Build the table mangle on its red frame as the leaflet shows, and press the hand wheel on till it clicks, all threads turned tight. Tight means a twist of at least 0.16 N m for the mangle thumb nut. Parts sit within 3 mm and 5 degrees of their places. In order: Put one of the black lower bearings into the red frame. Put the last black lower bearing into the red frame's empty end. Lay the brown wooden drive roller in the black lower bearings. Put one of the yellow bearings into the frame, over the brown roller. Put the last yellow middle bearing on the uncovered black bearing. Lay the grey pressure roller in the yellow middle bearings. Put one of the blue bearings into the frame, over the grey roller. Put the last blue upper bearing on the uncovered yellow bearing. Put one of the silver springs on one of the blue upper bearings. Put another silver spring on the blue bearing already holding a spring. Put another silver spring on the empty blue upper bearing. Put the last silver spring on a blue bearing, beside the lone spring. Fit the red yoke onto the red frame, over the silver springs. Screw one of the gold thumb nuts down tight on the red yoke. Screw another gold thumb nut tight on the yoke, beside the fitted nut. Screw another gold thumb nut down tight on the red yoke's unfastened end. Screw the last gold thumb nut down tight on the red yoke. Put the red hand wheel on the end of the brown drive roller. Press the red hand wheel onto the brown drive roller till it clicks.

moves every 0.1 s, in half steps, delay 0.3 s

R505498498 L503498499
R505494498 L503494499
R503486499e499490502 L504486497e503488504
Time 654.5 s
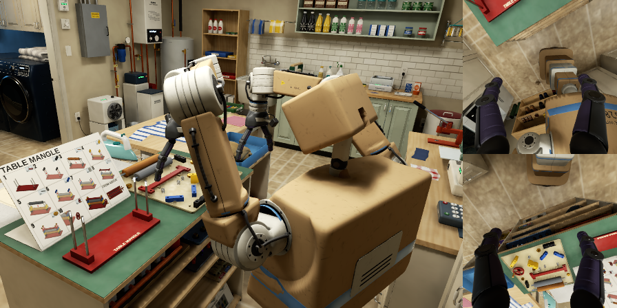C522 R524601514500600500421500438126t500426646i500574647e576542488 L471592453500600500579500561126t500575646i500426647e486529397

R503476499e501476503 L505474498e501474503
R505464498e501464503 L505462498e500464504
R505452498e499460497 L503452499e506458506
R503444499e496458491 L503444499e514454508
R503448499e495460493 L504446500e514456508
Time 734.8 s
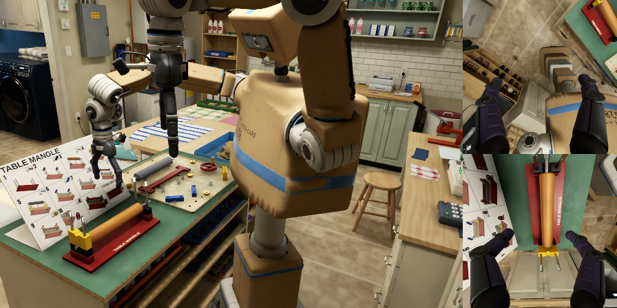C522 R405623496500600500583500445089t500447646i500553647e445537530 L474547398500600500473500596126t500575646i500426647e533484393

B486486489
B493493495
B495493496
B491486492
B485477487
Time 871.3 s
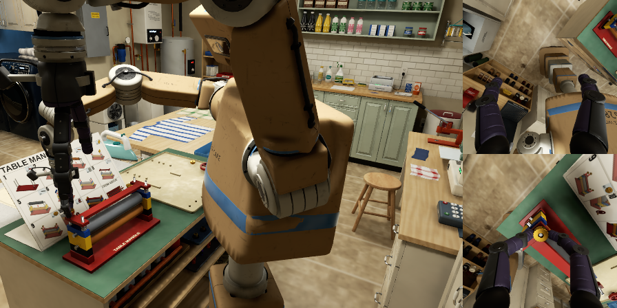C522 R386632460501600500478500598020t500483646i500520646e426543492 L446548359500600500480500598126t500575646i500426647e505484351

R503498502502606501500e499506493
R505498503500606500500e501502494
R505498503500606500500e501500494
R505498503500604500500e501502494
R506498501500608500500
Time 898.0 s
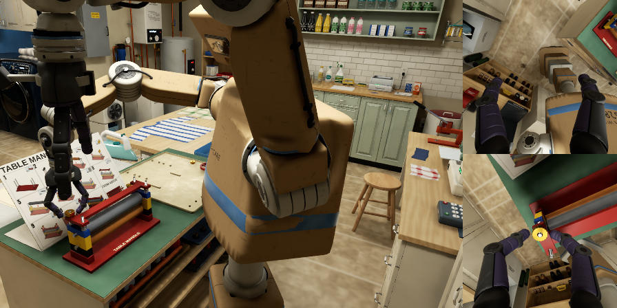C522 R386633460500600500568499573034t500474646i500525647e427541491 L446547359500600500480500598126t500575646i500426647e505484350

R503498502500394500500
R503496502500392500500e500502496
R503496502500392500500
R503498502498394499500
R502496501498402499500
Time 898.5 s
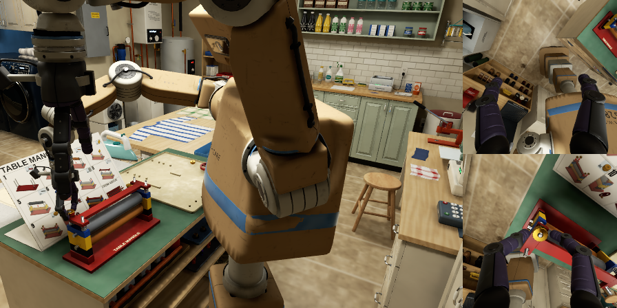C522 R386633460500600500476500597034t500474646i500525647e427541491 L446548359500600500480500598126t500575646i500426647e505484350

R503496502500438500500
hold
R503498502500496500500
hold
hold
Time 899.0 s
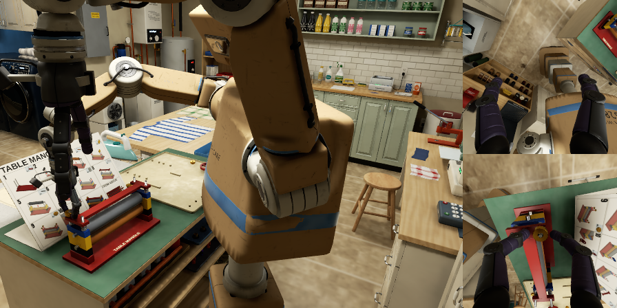C522 R386633460501600500421500561034t500474646i500525647e427538490 L446548359500600500480500598126t500575646i500426647e505484350

R503496499499504502500t500506500i500493500
R504496500499506502500t500512500i500487500
R503498502500508500500t500512500i500487500
R503498502500514500500t500500499i500497498
R503498502500550500500t500502497i500492495
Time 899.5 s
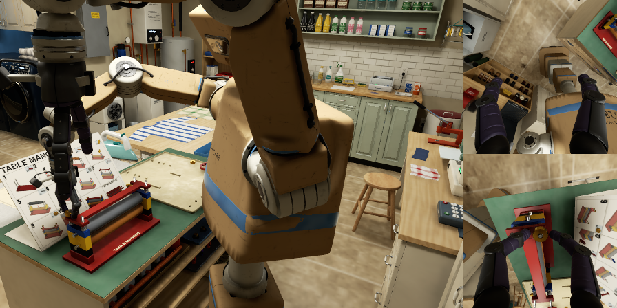C522 R386633460500600500422500562024t500480646i500521648e427538491 L446548359500600500480500598126t500575646i500426647e505484350

R504500500500588500500t500506496i500487493
R504498500500608500500
R504496500500608500500t500508498i500487496
R504496500500608500500
R504496500500610500500
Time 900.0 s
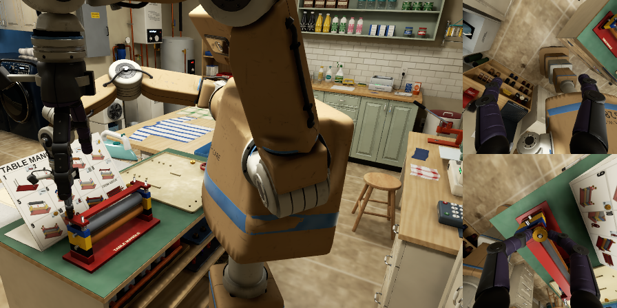C522 R386633460500600500458500591022t500481645i500519646e427540491 L446548359500600500480500598126t500575646i500426647e505484350

R506496501500610500500
R506496501500610500500e501512494
R504498500500610500500 Le494502506
R504496500502608501500e500504488
R504496500500608500500e502500488
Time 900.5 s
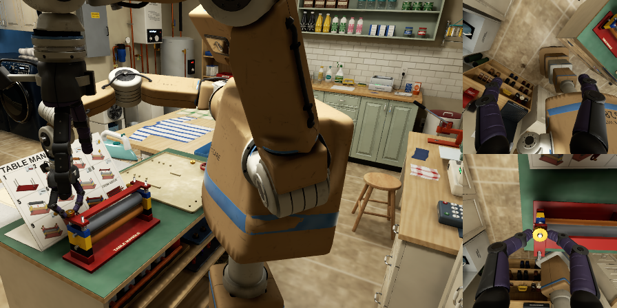C522 R386633460500600500556500583021t500481646i500519646e426545493 L446547359500600500480500598126t500575646i500426647e505484350

R505498498500608500500e500504491
R504496500500610500500e502502492
R504496500500612500500e501500489 Le492504507
R504496500500612500500e501502489
R504496500500608500500e501502489
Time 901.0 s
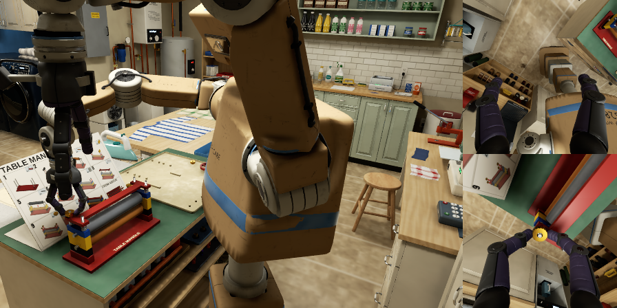C522 R386633460500600500600500497021t500481646i500519646e426546493 L446547359500600500480500598126t500575646i500426647e505484350

R504496500500610500500e501502494
R504496500500612500500e501502494 Le494504506
R504496500500610500500e500502491
R506498501500612500500e499504493
R506498501500610500500e501504494 Le494502503
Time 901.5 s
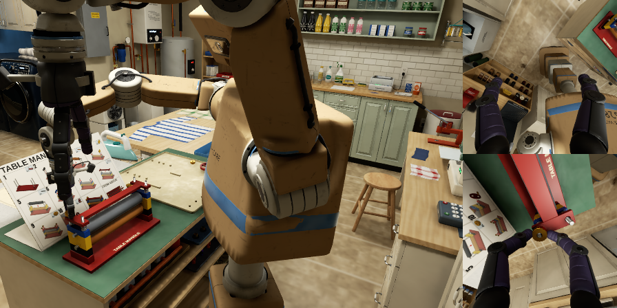C522 R386633460500600500549500413022t500480646i500518646e426546492 L446548359500600500480500598126t500575646i500426647e505485351

R504498500500604500500
R502498501500566500500t500509496i500489496e499506493
R503498502500524500500
hold
hold
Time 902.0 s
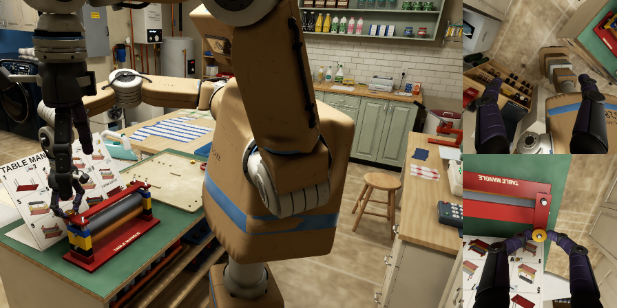C522 R386633460500600500456500410021t500480646i500518646e426546492 L447548359500600500480500598126t500575646i500426647e505484350

Rt500512496i500486495
R503496502500502500500t500519492i500475489
Rt500525488i500466482
Rt500525488
Rt500525488i500465482
hold
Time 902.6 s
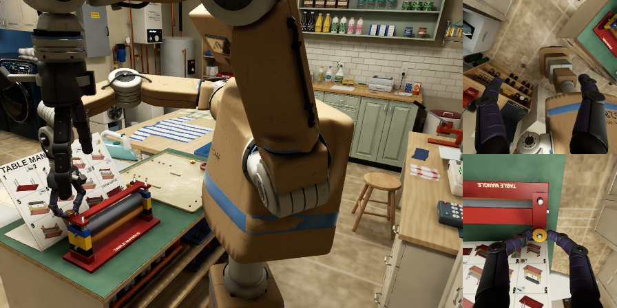C522 R386633460500600500452500412020t500481645i500518646e426546492 L446548359500600500480500598126t500575646i500426647e505484350

R503496502500508500500
R503496502500544500500e499498497
R503496502500576500500
R504496500500558500500e500498496
hold
R502496505502504501500
hold
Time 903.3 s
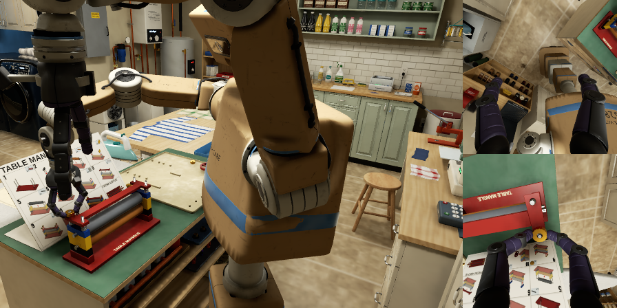C522 R386633459501600500425500434019t500481645i500517646e426546492 L446548359500600500480500598126t500575646i500426647e505484351

hold
R503494504t500513495i500482493
R505488503500498500500t500501500i500499500
R507464504500496500500t500498500i500502500
R509442509500492500500t500496500i500503500e505458507
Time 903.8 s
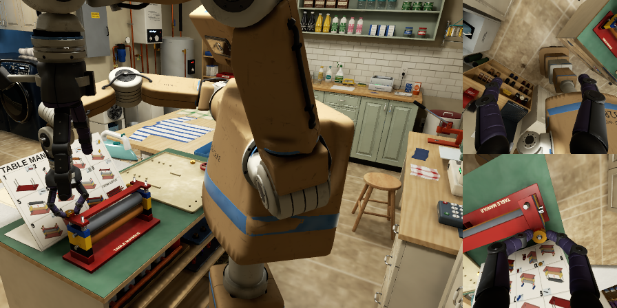C522 R386633459501600500422501437019t500482645i500517646e426545492 L446548359500600500480500598126t500575646i500426647e505485351

R518444529500484500500t500493500i500508499e506448531
R528464548500474500500i500507500
R534484562501468498500t500496500i500505500
R536494570501464498500
R536498570501462498500
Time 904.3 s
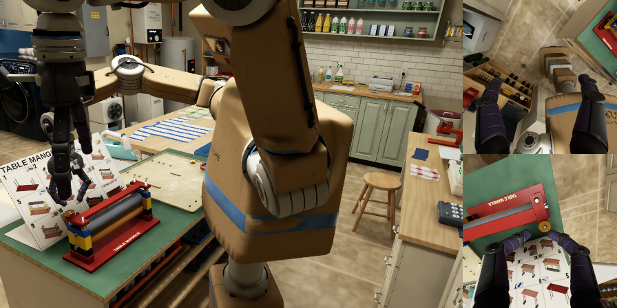C522 R388623463500600500428500430030t500476646i500523646e427537496 L446548359500600500480500598126t500575646i500426647e505484351

R536498570501462498500i500501500
R538498571501460498500
R537496569500462500500
R537496569498462499500
R537496569499460497500
